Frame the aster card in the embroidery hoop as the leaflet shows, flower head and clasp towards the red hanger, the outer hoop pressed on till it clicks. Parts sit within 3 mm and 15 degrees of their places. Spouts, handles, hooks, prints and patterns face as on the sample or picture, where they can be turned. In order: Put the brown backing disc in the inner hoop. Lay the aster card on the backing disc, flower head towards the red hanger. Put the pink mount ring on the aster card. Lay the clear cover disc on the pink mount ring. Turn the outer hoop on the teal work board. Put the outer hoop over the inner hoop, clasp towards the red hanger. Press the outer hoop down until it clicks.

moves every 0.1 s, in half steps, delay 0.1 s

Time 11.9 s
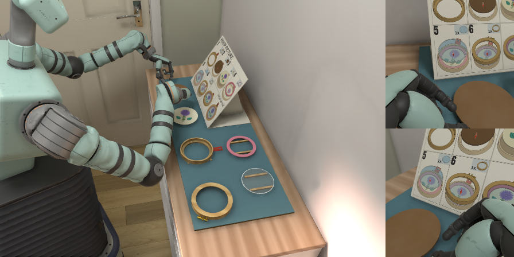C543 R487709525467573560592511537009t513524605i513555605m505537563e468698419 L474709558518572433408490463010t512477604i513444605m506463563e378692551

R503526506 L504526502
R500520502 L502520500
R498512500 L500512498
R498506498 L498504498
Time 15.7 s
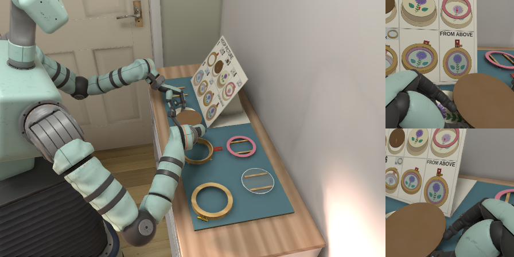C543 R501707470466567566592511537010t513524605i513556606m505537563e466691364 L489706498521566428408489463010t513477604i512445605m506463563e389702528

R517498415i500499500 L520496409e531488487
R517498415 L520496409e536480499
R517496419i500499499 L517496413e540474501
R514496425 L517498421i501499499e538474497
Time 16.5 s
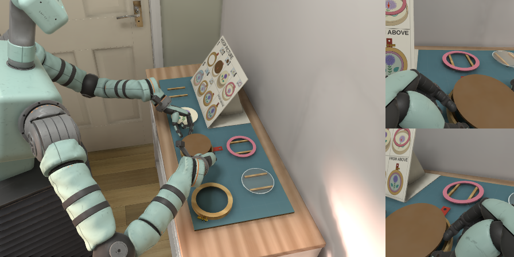C543 R507707442465566566592511537009t513524605i513555605m505537563e458677343 L496706470521566428408490463010t513477604i513445604m506463563e400696526

hold
L498496498
Ri501500501
hold
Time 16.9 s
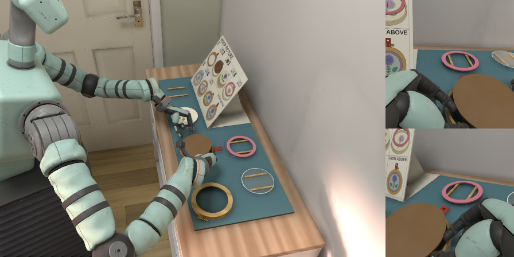C543 R507707442465567566592511537009t513524605i513555605m505537563e458677343 L496706470521566428408490463010t513477604i513444605m506463563e400696526

Li500500501
hold
R496498504502500498500 L498500500i500501500
R496500506502500494500 L500504500500500496500i500501500e501496506
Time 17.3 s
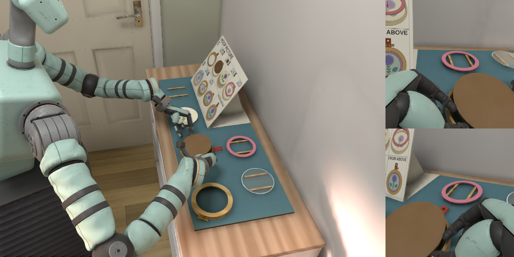C543 R507707442466566567592510537009t513524605i513555606m505537563e458677343 L496706470521566428408490463010t513477604i513445606m506463563e400696526

R496504506503500492500 L500508502503500490500e497498510
R496508506505500488500i500501500 L500510502505500486500
R496508504505500486500 L498510500505500486500
R494506503505498488500 L496508498503500490500
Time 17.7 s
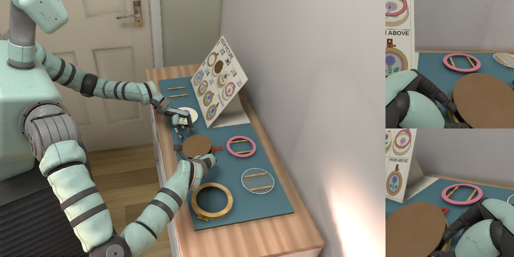C543 R508709443471567568593502537009t513524605i513555606m505537563e455682344 L496709471527566430407498462010t513477604i512445606m506463563e398697527

R494504503 L496504498502502494500
R494502501 L496500498
L496498498500500498500
hold
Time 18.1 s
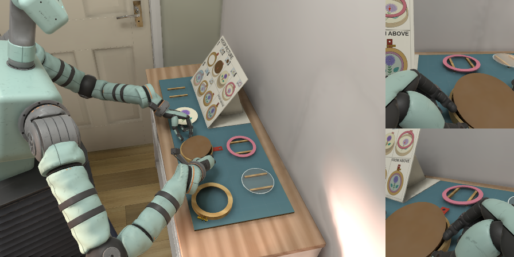C543 R507710443473567569593499537009t513524605i513555605m505537563e453683344 L496710471529566431407501463010t513477604i512445606m506463563e397698527

Ri499500500 Li501499499
hold
hold
Ri500499500
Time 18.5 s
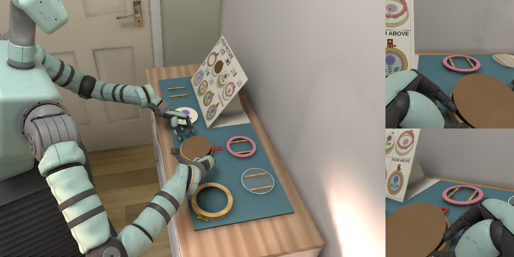C543 R507710443473567569593499538009t513524605i512555605m505537563e453683344 L496710471529566431407502463010t513477604i513445605m506463563e397698527

Li500499501
R496496502 L498496500
R496496498 L496496502
R498496496 L496496506
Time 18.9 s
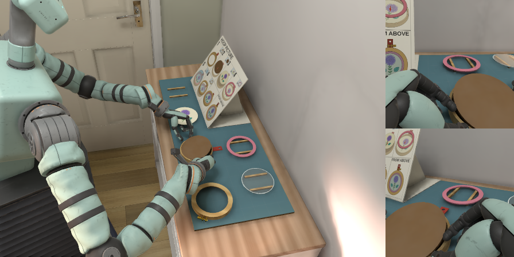C543 R507710442472567569593499538009t513524605i513555605m505537563e453683344 L496710471529566431407502463010t513477604i513444605m506463563e397698527

R501492494500500500500 L495494510500500502500
R503484490498500506500 L495486512497500508500i500501500
R503478490495500510500 L495478512495500510500
R503476492495500510500 L495478512497500510500
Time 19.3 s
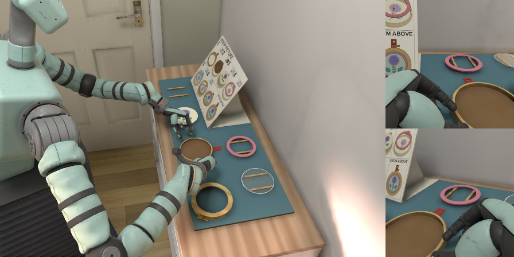C543 R508708441470567568593504537009t513524605i513555605m505537563e455679342 L495708473526566430407497463010t513477604i513445605m506463563e397696529

R501482494497500508500 L495482508497500508500
R498490498
R498494500
hold
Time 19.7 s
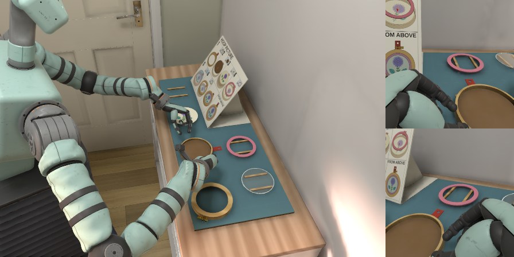C543 R508706440468566567592507537009t513524605i513555605m505537563e457676342 L495706474524566429407493463010t513477604i513445605m506463563e398695530

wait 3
R496496502 L496496502
hold
L498498502
L498498502
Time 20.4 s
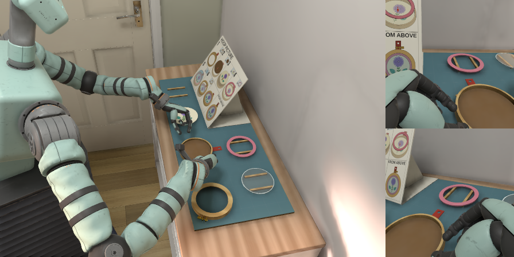C543 R508706440468566567592507537009t513524605i513555605m505537563e457676342 L494706474524566429407493463010t513477604i513445605m506463563e398695530

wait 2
R496496502 L496496502
R496496506 L496496504 B500500498
R497498508500498500500 L494496505 B501500496
R495498510 L493498507500498500500 B501500495
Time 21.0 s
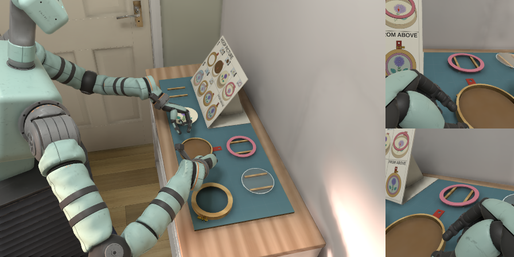C543 R508706440468566567593507537009t513524605i513555605m505537563e457676342 L494706474523566429407493463010t513477604i513445605m506463563e398695531

R495496512500498500500 L493498511500496500500 B501500494
R495494514500496498500 L489496513 B502500493
R493496515500496498500 L489496513500496500500 B502500491
R494498520500496500500 L489498517500496500500 B502500489
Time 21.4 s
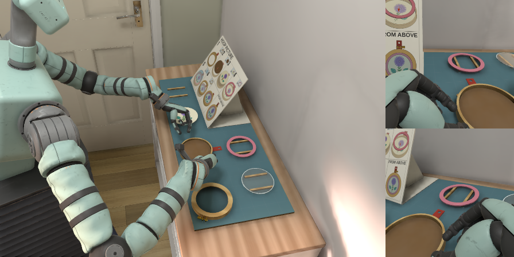C543 R508706440468567567592507538009t513524605i513555605m505537563e457677342 L494706474523566429407493463010t513477604i513445605m506463563e399696531

R492496521500496500500 L486496519500496500500 B502501488
R492496523500494500500 L484496521500494500500 B503501487
R490496527500494500500 L482496523500494498500 B503500486
R491496529500494500500 L484498525500494500500 B503500485
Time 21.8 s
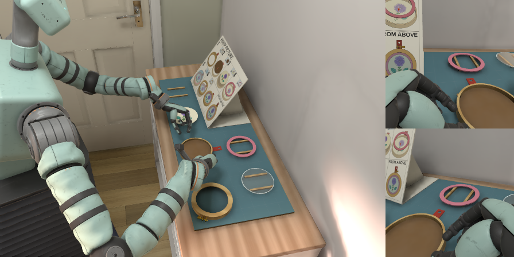C543 R508706440468567567592507538009t513524605i513555605m505537563e457679342 L494706475524566429408493463010t513477604i513445605m506463563e400698533

R491496529500492500500 L482496525500494500500 B504500484
R489496531500492500500 L480496526500492500500 B504500482
R489496533500494500500 L479498530500492500500 B504500481
R489496535500492500500 L479496530500492500500 B504501481
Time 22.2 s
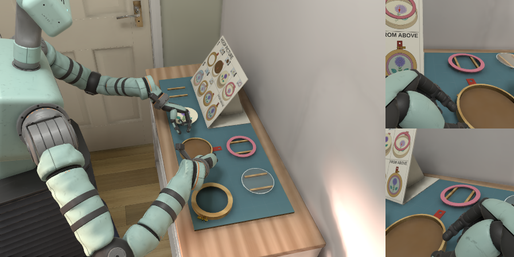C543 R508706440467567567592507538009t513524605i513555605m505537563e457680342 L494706474524566429408493462010t513477604i513445605m506463563e402699535

R489496537500492500500 L477496530500492500500 B504501480
R489496539500492500500 L477498534500492500500 B504500479
R487496539500490498500 L477498534500492500500 B505500478
R487496539500490500500e519518532 L475498534500492500500 B505500477
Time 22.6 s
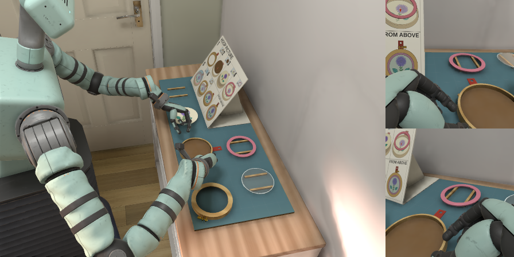C543 R508706441467567567592507538009t513524605i513555605m505537563e458683342 L494706475524566429408493462010t513477604i513445605m506463563e403701537

R488496541500492500500 L475496536500490500500 B505500477
R486496543500492500500 L475496538500490500500e470502522 B505501477
R486496543500490500500 L475498536500490500500e470500524 B505501477
R486496543500490500500 L475498538500490500500 B505500476
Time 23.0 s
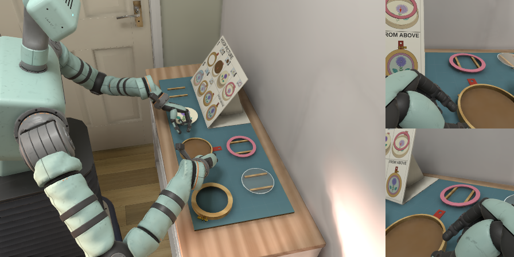C543 R508706441467566567592507538009t513524605i513555605m505537563e457686343 L494706475524566429408493462010t513477604i513445605m506463563e406702540

R486496543500490500500 L473496536500492500500 B505500476
R486496543500490498500 L473496536500492500500 B505501476
R488496543500490498500 L475498538500490500500 B505501476
R486496543500490500500 L475498538500490500500 B505500475
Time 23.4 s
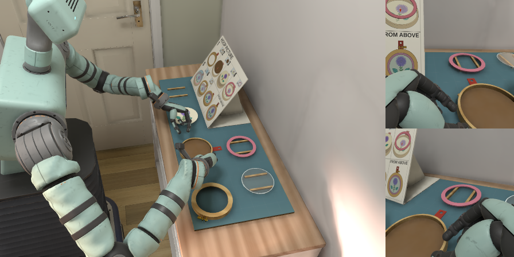C543 R508706441467567567592507538009t513524605i513555605m505537563e457687344 L494706475524566429408493462010t513477604i513445605m506463563e407702542

R486496543500490500500 L475498538500490500500 B505500476
R488496541500490500500 L475498534500490500500 B505500476
R486496541500490500500 L475496536500490500500 B505500477
R486496541500492500500 L475496534500492500500 B505501477
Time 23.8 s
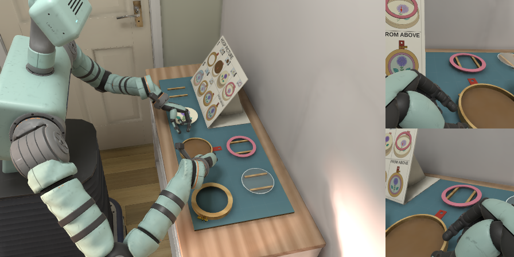C543 R508706441467567567592507538009t513524605i513555605m505537563e457689344 L494706475524566429408493462010t513477604i513445605m506463563e409702544

R489496539500492500500 L477498534500492500500 B505501478
R489496539500492500500 L477498534500490500500 B504500478
R489498537500492500500 L477498532500490500500 B504500479
R487496535500492500500 L478498528500492500500 B504500480
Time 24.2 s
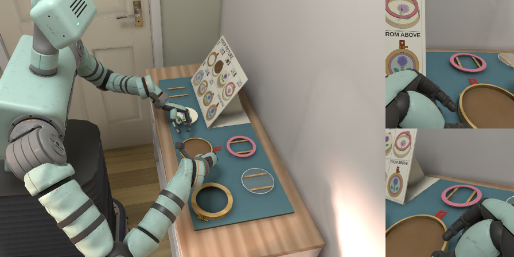C543 R508706441467567567592507538009t513524605i513555605m505537563e456690345 L494706475524566429408493462010t513477604i513445605m506463563e410702546

R489496533500492500500 L480496528500492500500 B504500481
R489496533500492500500 L480498528500494500500e472490518 B504501481
R489498531500492500500 L482498527500494498500e474488520 B504501482
R491498529500494498500 L482498527500494500500e475492514 B504500484
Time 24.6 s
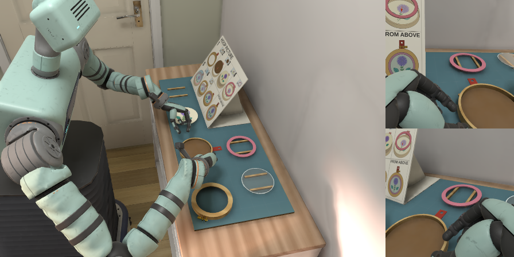C543 R508706441467567567592508538009t513524605i513555605m505537563e456691346 L494706475524566429408493462010t513477604i513445605m506463563e411700548

R492496525500494498500 L484496523500494500500e477494510 B503500485
R492496523500494500500 L486496519500494500500 B503500486
R492496521500496500500 L484498519500494500500 B503500487
R492496519500496500500 L486498519500494500500 B502500488
